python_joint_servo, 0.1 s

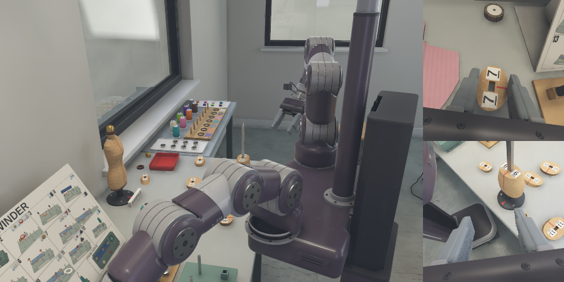R joints 70 -2 62 73 -154 -91 -154, 233 -373 224, 20 73 -65, 96 -28 -2, 60. L joints 75 65 16 58 71 51 53, 359 689 46, 76 3 -65, 3 -100 -1, 42. Torso joints 698. Base. Camera -178 877 756, 46 -79 -41, -87 -49 -3
right.servo_j([1.221, -0.035, 1.087, 1.268, -2.682, -1.581, -2.679])
right.gripper.move(0.060)
left.servo_j([1.316, 1.142, 0.284, 1.012, 1.244, 0.882, 0.919])
left.gripper.move(0.042)
torso.move(0.698)
base.move(0.000, 0.000, 0.000)

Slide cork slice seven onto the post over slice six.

left.servo_j([1.290, 1.029, 0.262, 1.073, 1.194, 0.890, 0.997])
left.gripper.move(0.032)
